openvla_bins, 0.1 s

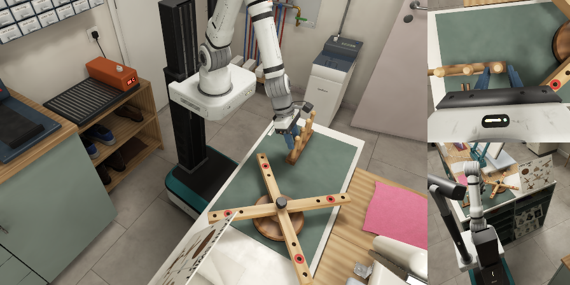R 286 -3 1003, 37 80 48, -54 60 -59, 39. Base. Camera 820, -2 -70 -71

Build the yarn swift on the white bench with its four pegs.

130 133 130 128 130 128 91 128 128 128
